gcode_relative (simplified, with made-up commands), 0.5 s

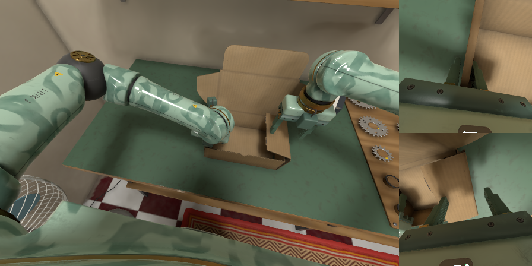R 465 -186 116, 1 2 -100, 0 -100 -2, 74. L 460 50 22, 41 10 -91, -2 -99 -12, 21. Base. Head 12 57. Camera 138 15 530, 54 11 -83, 21 -98 0

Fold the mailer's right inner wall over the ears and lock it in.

T1 G91 G1 X-1.5 Y11.4 Z-43.9 A-0.6 B-8.1 C-0.2 S62.8
